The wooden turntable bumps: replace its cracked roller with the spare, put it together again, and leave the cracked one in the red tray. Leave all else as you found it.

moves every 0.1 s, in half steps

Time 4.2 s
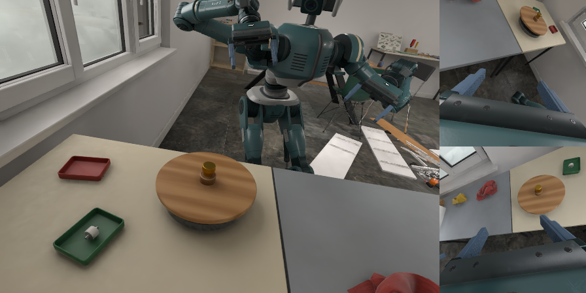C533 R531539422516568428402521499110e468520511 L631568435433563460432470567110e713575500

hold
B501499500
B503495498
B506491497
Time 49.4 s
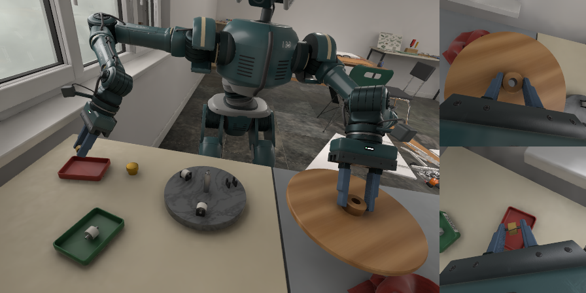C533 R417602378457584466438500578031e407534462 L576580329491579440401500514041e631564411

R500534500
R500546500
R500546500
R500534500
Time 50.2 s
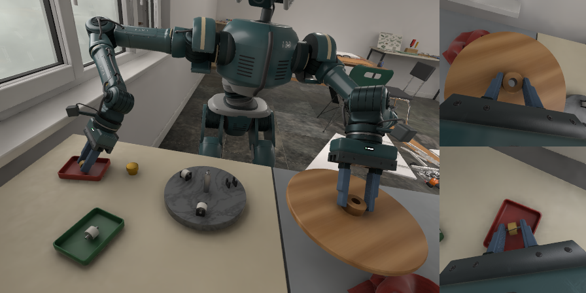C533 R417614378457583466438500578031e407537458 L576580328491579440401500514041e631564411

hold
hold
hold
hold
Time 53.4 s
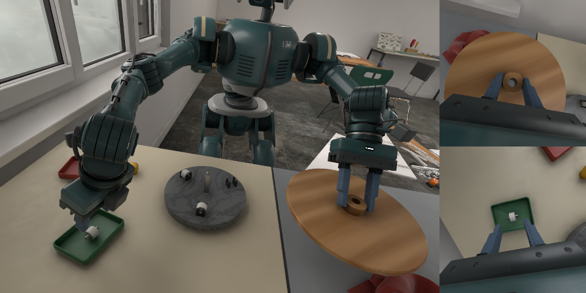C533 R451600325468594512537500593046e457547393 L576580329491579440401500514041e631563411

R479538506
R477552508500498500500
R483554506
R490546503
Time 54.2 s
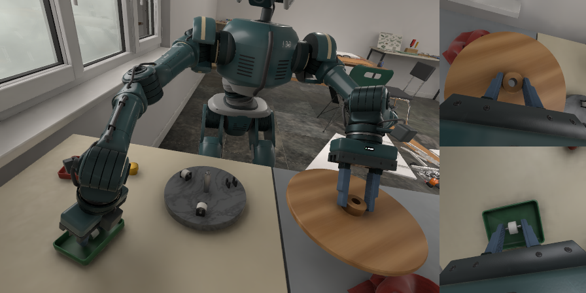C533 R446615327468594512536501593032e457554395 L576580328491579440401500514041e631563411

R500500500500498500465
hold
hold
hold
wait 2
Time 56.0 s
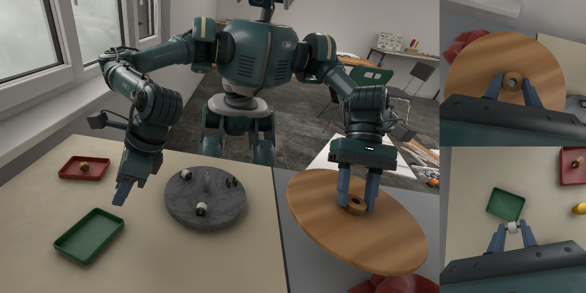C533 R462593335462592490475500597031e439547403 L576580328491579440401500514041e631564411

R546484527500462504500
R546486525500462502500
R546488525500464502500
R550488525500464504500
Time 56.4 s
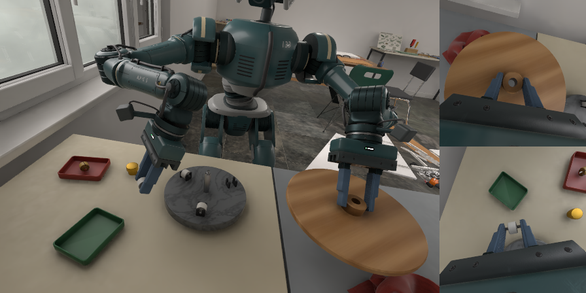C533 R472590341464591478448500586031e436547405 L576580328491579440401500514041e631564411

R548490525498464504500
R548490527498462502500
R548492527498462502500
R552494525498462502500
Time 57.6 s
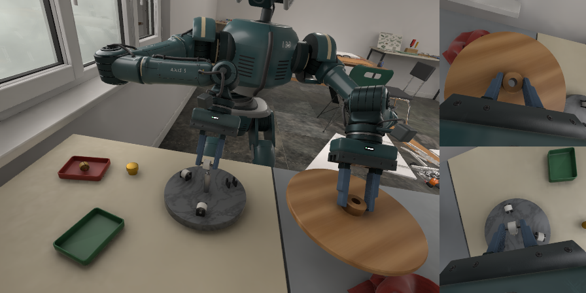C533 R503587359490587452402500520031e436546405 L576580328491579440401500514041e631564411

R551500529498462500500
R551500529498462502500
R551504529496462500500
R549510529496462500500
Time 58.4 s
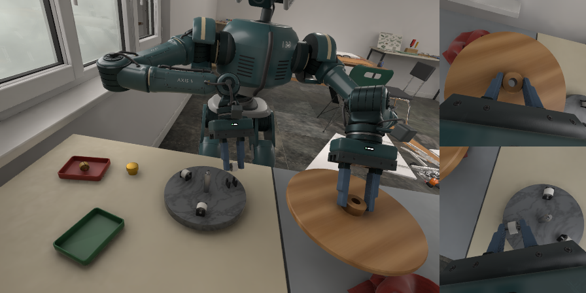C533 R522597370520585451407500462031e436551406 L576580328491579440401500514041e631564411

R502542502498486500500
R500532500
R500518500500500500500
hold
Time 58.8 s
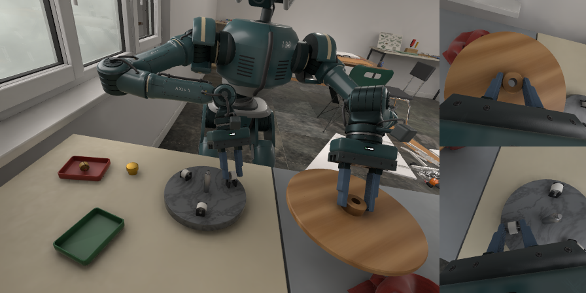C533 R523602370522584451409500459031e435554408 L576580328491579440401500514041e631564411

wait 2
R500502500
R500504498
R500508498
R500510500
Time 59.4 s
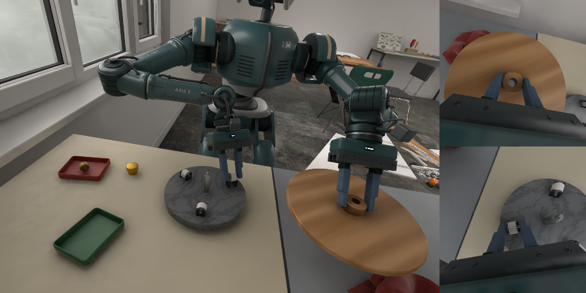C533 R523604370522584451409500459031e435555408 L576580328491579440401500514041e631564411

R500510500
R500508500
R500508500
R500508500
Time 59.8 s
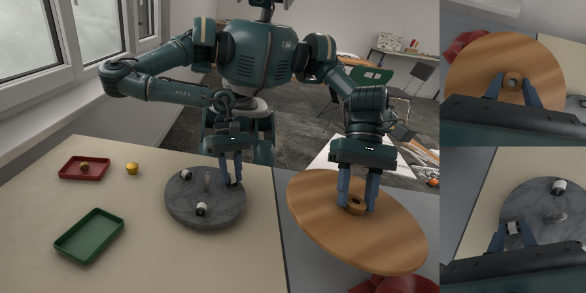C533 R523606370522584451409500459031e435556408 L576580328491579440401500514041e631564411

R500510502
R498510502
R498510500
R498510500
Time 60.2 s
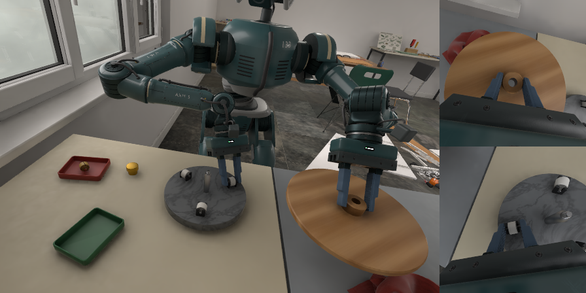C533 R523608370522584451409500459031e435557408 L576580329491579440401500514041e631564411

hold
R498506502
hold
hold
R500500500500500500500
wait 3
R500500500500500500513
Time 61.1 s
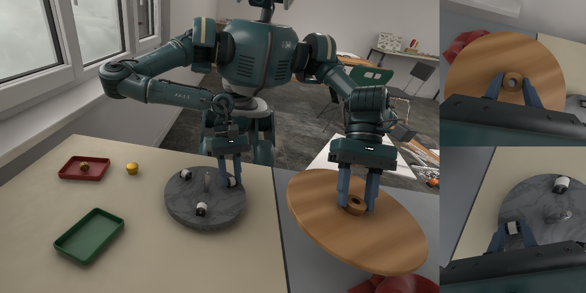C533 R523608370523584450409500459031e435557408 L576580329491579440401500514041e631564411

hold
hold
hold
R500496500 L496496504500502500500
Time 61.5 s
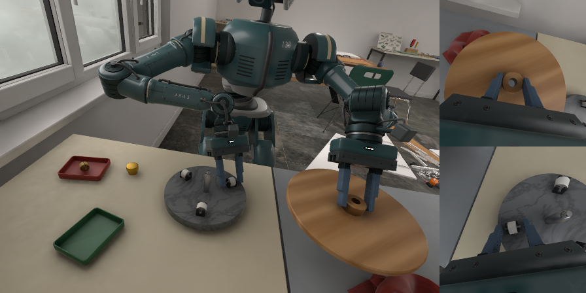C533 R523608370523584450409501459044e435557408 L576580329491580440401500514041e631564411

R500486502502500502500 L485496509500504500500
R498466502504502502500 L466496517500506500500
R496440502506508503500 L441498526500512500500
R483426504510514503508 L422498537500516500500
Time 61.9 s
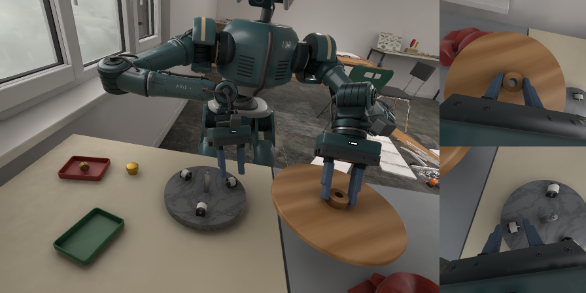C533 R522598370519586453407500463044e436553407 L566580333487580441402500521041e628564410

R459430510514522503500 L411498544500520500500
R430446513518528506500 L405498545500522500500
R408474517522530504500 L403498545500520500500
R398498520522530504500 L405496545500520500500
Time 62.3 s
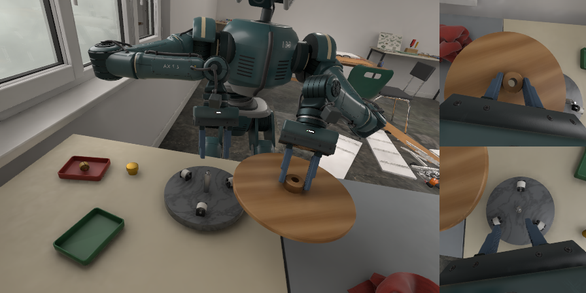C533 R505589373507592463401501483052e430546411 L545580342478580444407500536041e620565407

R391508522522530502500 L403496547500520500500
R391512522522530502500 L407498545498520500500
R393516522522530500500 L407498545498520500500
R396518520522532498500 L405496545500522500500
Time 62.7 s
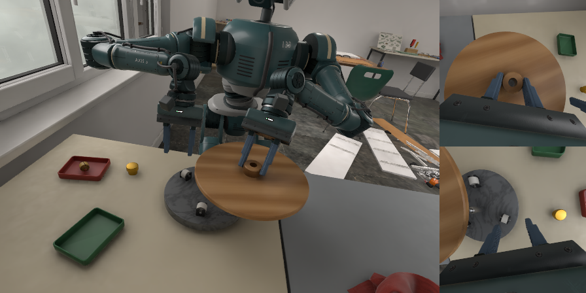C533 R481592377499598478400501506052e418544426 L524580352470580447414501550041e608565404

R398522520520530498500 L405498545500520500500
R398526520520530498500 L409504543500520502500
R400532520520530496500 L422514541500518502500
R410532519518528496500 L441522530500514500500
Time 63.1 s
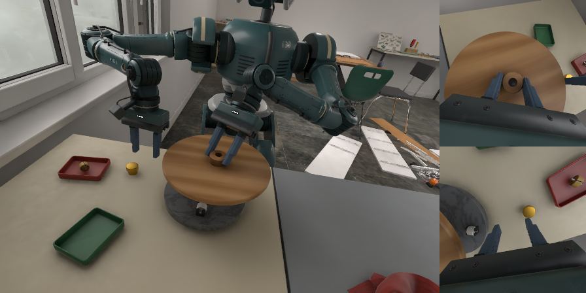C533 R461598380498600492404500526052e411542440 L507582360463580452421500561041e596564403

R430526515515522495500 L466524517500508500500
R455516510510516497500 L489520507
R480508504
hold
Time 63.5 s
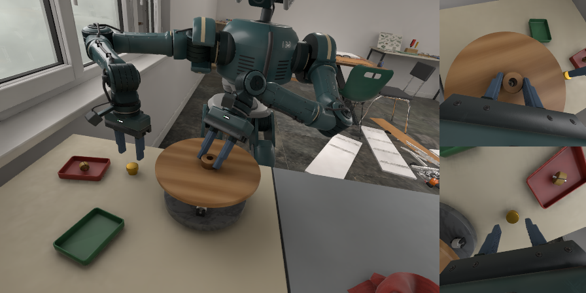C533 R450602382500600501408500538052e409541446 L502586362462580453423500564041e593566404

hold
hold
L500498500
hold
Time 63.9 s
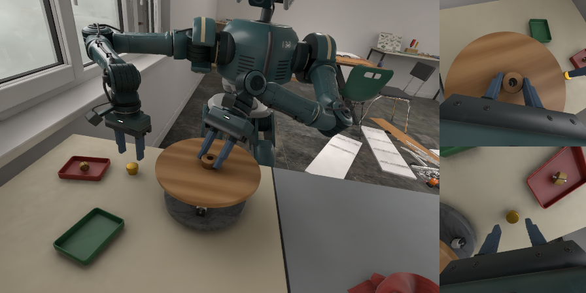C533 R450602382500600501408500538052e409541446 L502586362462580453423500564041e593566404

R500504500 L500500500
R500516500 L500508500e499512506
R500532500498500500500 L500518500
R500548500 L500522500
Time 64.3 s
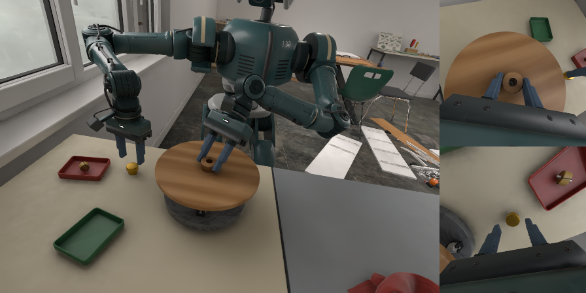C533 R450607382500600500407500538052e409541445 L502589362462580453423500564041e592568405

R500554500 L502526500
R500544500498500500500 L502526500
R500528500498500500460 L502526500
R500514500498500500460 L500524502
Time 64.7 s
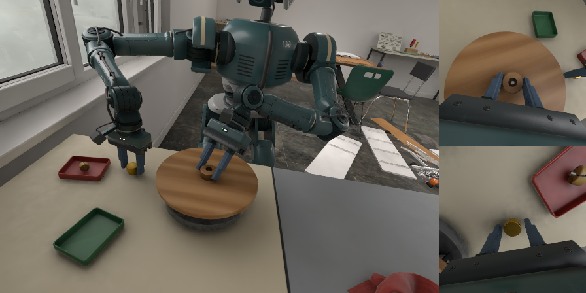C533 R450615382500600499408501538043e410543445 L502596362462580453423500564041e593571406

R500504500500500500460 L500520502
R500498502500500500461 L500514500
R500498500 L500510500
hold
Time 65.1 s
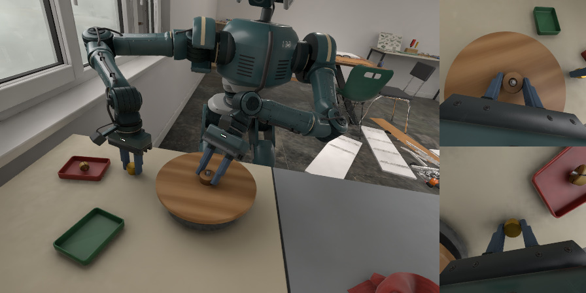C533 R450616382500600499408501538033e410543445 L502599362461580453423500564041e594573407

hold
hold
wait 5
R500496500
hold
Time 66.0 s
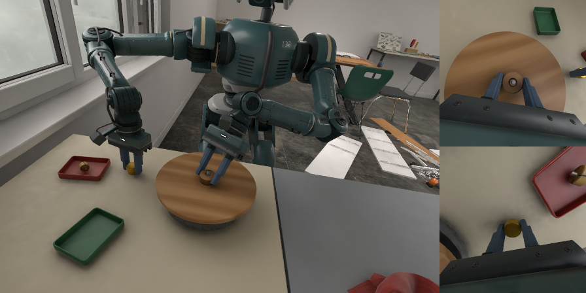C533 R450615382500600499408501538033e410543445 L502599362461580453423500564041e594573407

hold
hold
L500502500500502500519
hold
hold
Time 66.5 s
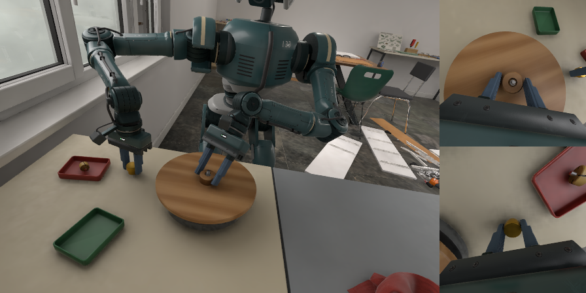C533 R450615382500600499408501538033e410543445 L502599362461579454424500565051e594573407

L502500500
hold
hold
R500496500 L500496500
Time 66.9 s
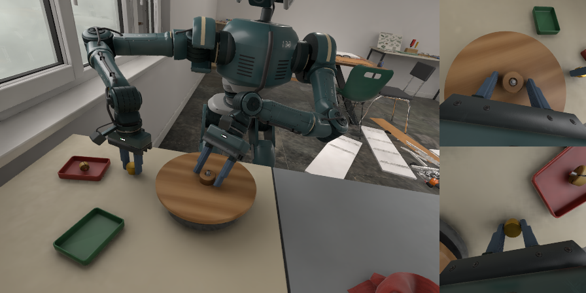C533 R450615382500600499408501538033e410543445 L502599362461580454424500565060e594573407

R500484500500498500500 L502486502
R502466500500494500500 L508470505500498500500
R502438500500486500500 L518450506500494500500
R504414498500478500500 L532440501500490500500
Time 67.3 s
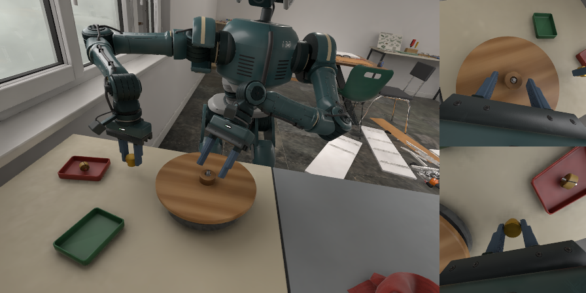C533 R451605382500600499405501531033e409541446 L505591363462579452422500562060e595570406

R517406496500474500500 L556446483500486500500
R535412489502472500500 L576462465500484500500
R560432478502472500500e516498441 L587476454500482500500
R580454468500470500500e525500424 L591484451500480500500
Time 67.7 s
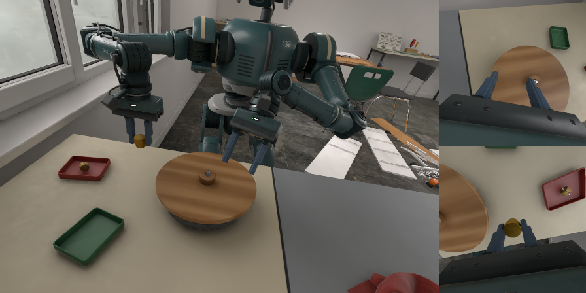C533 R461588379500600499400500510033e411540439 L522583355469579448414500551060e605567405

R590476465500470500500 L591488451500480500500
R596492465500472500500 L591488451500482500500
R598496461500472500500 L593486449500482500500
R596498461500472498500 L589488450500480500500
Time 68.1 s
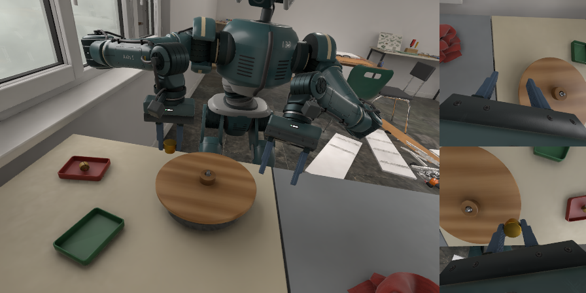C533 R482586371500600500401500487033e421542420 L543580344476579444408500539060e617565406

R596498463500472498500 L583490454500482500500
R594500465498472500500e567498428 L572492459500484500500
R585506468498474500500 L551494471500490500500
R569512473498478500500 L530494485498494498500
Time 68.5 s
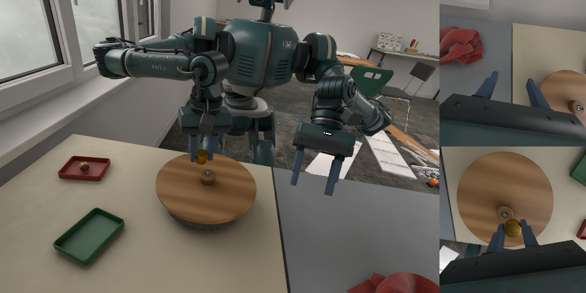C533 R502587364501600500406500467033e436543405 L556579337482579442404500529060e624564408

R540520484500488500500 L513498493
R515520495500496498500 L502500498500498500500
R502512500
hold
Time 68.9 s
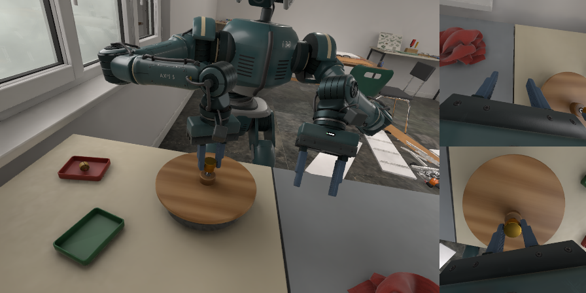C533 R505590363501600500407501464033e440545402 L557578336483579441404500528060e624563408

hold
R500500500
R500504500
R500508500
R498508500
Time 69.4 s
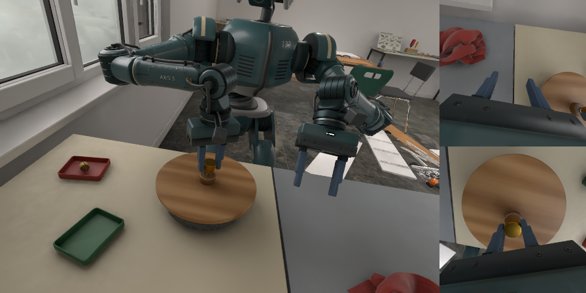C533 R505591363501600500407501464033e440545402 L557578337483579441404500528060e624563408

R498508500
R500510500
R500514500
R500518500
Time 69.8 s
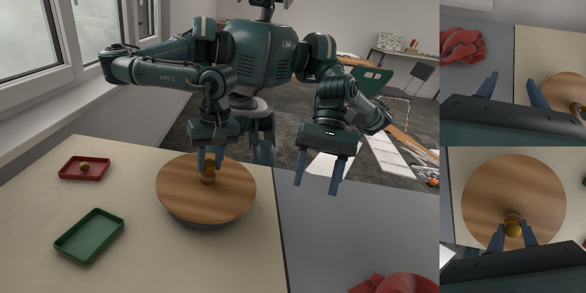C533 R505591363501600499407501464033e440545402 L557578337483579441404500528060e624563408

R498520500
R498500502
R498498504
hold
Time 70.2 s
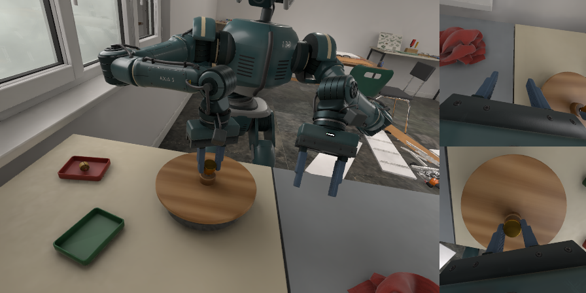C533 R505592363501600500407501464033e440546402 L557579336483579442404500528060e624563408

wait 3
R500500502
R500502502
R500506502
R498508502
